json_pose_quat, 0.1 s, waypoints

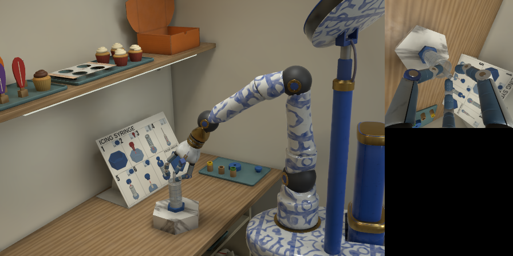R 499 12 198, 54 -1 -84, 74 -47 48, 28, tips 0 -22 146, 19 12 147, -19 11 146. Camera -40 1457 940, 29 -89 -35, -96 -29 -4
{"arm": {"position": [0.499, 0.012, 0.198], "rotation": [0.147, 0.823, 0.494, 0.237], "gripper": 0.028, "thumb": [0.000, -0.022, 0.146], "index": [0.019, 0.012, 0.147], "middle": [-0.019, 0.011, 0.146]}}

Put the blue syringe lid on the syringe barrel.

{"arm": {"position": [0.498, 0.010, 0.202], "rotation": [0.147, 0.823, 0.493, 0.241], "gripper": 0.035, "thumb": [0.000, -0.028, 0.146], "index": [0.024, 0.014, 0.146], "middle": [-0.024, 0.014, 0.146]}}
